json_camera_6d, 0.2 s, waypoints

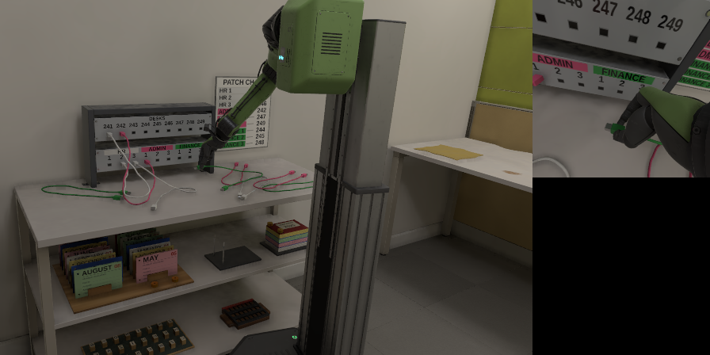R -269 -51 1883, -37 92 11, -36 -25 90, 2, tips 15 35 124, 16 59 125, 6 45 63, -10 43 56. Base. Camera 1352, 7 -95 -30
{"arm": {"position": [-0.269, -0.051, 1.883], "rotation": [-0.855, -0.293, -0.428, -0.364, -0.248, 0.898], "gripper": 0.002, "thumb": [0.015, 0.035, 0.124], "index": [0.016, 0.059, 0.125], "middle": [0.006, 0.045, 0.063], "ring": [-0.010, 0.043, 0.056]}, "base": [0.000, 0.000, 0.000]}

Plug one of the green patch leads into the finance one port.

{"arm": {"position": [-0.281, -0.056, 1.880], "rotation": [-0.893, -0.373, -0.253, -0.133, -0.318, 0.939], "gripper": 0.000, "thumb": [0.020, 0.070, 0.107], "index": [0.023, 0.024, 0.106], "middle": [0.006, 0.045, 0.063], "ring": [-0.010, 0.043, 0.056]}, "base": [0.000, 0.000, 0.001]}
